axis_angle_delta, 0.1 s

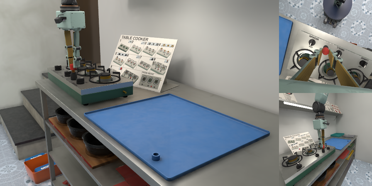R 655 40 172, 0 0 -100, -24 97 0, 30. Base. Camera 191 -1209 427, 54 79 -30, 83 -56 0

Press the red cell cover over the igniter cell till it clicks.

position: 0.0 0.0 -1.1; rotation: -0.53 -0.82 0.23 0.1; gripper: 2.1
base: 0.0 0.0 0.0
